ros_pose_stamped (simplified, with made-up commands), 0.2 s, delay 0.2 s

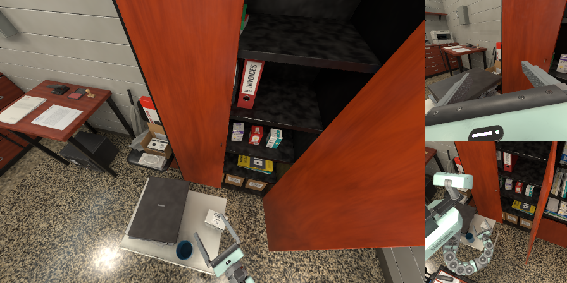R 349 95 535, 42 91 -6, 89 -40 21, 110. Base. Camera 281 39 1231, 49 31 -81, 54 -84 0
pose: {position: {x: 0.3486, y: 0.0955, z: 0.5349}, orientation: {x: -0.568, y: -0.453, z: -0.615, w: 0.307}}
gripper: {position: 0.1100}
base: {forward: 0.0000, left: 0.0000, turn_left: 0.000}

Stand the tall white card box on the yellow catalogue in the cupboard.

pose: {position: {x: 0.3488, y: 0.0963, z: 0.5352}, orientation: {x: -0.568, y: -0.453, z: -0.615, w: 0.307}}
base: {forward: 0.0485, left: -0.0805, turn_left: 0.147}
